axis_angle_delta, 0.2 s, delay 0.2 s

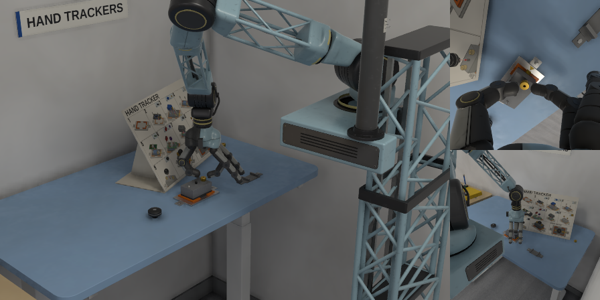R 550 116 909, 0 0 -100, -83 -56 0, 21, tips 0 -23 158, 30 120 161, 0 21 161, -30 119 162. Base. Camera -759 1565 1791, 60 -71 -38, -77 -64 0

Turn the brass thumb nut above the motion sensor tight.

position: 0.0 -0.1 0.1; rotation: 0.00 0.00 1.00 37.7; gripper: 2.0; thumb: 0.0 0.0 0.0; index: 0.0 0.4 -0.4; middle: 0.0 0.0 0.0; ring: 0.0 0.5 -0.5
